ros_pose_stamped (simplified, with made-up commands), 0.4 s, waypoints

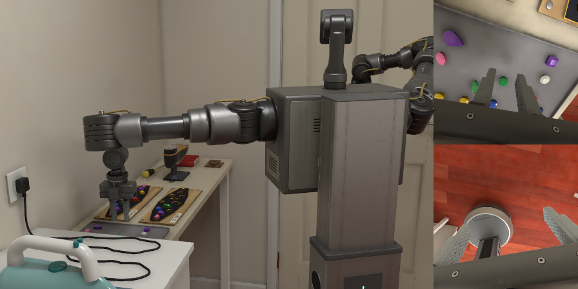R 513 -319 223, 0 0 -100, 0 -100 0, 110. L 305 615 61, 0 0 -100, -35 -94 0, 31. Base. Camera -1220 581 679, 95 -18 -24, -19 -98 -2
right_pose: {position: {x: 0.5134, y: -0.3193, z: 0.2229}, orientation: {x: -1.000, y: 0.000, z: 0.000, w: 0.001}}
right_gripper: {position: 0.1100}
left_pose: {position: {x: 0.3050, y: 0.6149, z: 0.0608}, orientation: {x: 0.984, y: -0.176, z: 0.002, w: 0.002}}
left_gripper: {position: 0.0308}
base: {forward: 0.0000, left: 0.0000, turn_left: 0.000}

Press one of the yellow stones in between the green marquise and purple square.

right_pose: {position: {x: 0.5134, y: -0.3196, z: 0.2227}, orientation: {x: -1.000, y: 0.000, z: 0.000, w: 0.000}}
left_pose: {position: {x: 0.2420, y: 0.7063, z: 0.0519}, orientation: {x: 0.989, y: -0.147, z: -0.002, w: 0.000}}
